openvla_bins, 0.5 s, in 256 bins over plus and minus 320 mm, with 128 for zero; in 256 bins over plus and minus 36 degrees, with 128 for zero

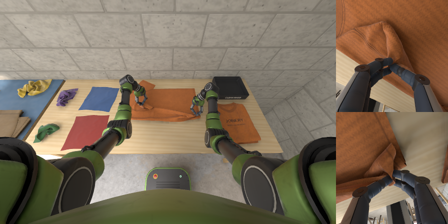R 228 12 909, 0 81 59, 93 22 -30, 0, tips 0 -7 142, 12 7 144, -12 8 145. L -215 -73 937, 0 70 71, 84 -39 38, 0, tips 0 4 141, 12 -7 144, -12 -6 144. Base. Head 0 58. Camera 832, 0 -53 -85

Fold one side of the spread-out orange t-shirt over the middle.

129 135 126 121 128 128 0 128 128 128 128 128 128 128 128 128 128 139 123 102 128 128 0 128 128 128 128 128 128 128 128 128 128 128 128 128 128
